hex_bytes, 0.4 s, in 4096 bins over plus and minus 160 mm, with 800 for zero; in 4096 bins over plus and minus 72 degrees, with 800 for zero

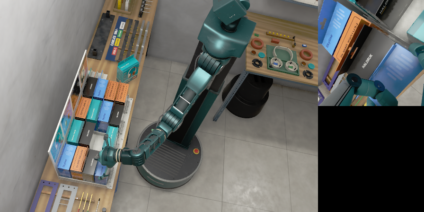R -79 1425 521, -53 85 8, 84 53 -11, 107, tips 0 27 101, 69 40 152, -68 39 152. Base. Camera 1594, 13 85 51, 99 -15 0

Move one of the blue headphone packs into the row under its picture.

8046ED64D8008008006268007FC7ED8008008008147FC807800800800
